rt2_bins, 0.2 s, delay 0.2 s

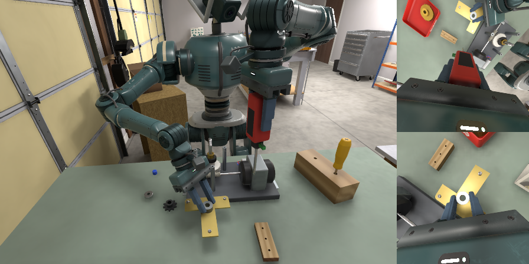R 568 -93 77, 34 37 -86, 72 -69 -1, 29. L 553 38 318, 1 0 -100, -97 -25 -1, 42. Base. Camera 956 -97 526, -87 -1 -49, 2 100 -6

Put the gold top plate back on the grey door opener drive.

0 109 131 157 128 128 128 255 128 128 128 128 128 128 181 128 128 128
